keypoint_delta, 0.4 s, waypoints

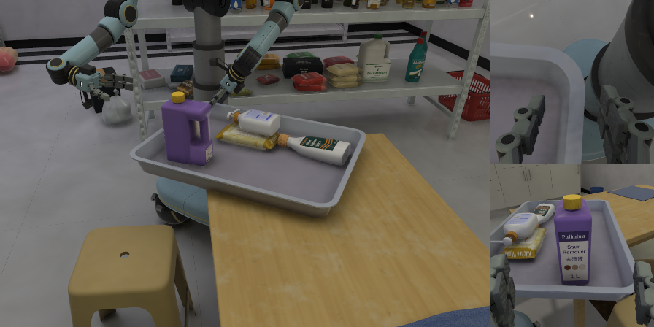R -385 489 1224, 93 16 -34, -34 0 -94, 104. L -116 626 1447, -56 80 22, 37 1 93, 54. Camera 1311, 0 52 85, 100 0 0

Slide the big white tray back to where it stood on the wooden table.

R500500500 L511513495503507485513507505
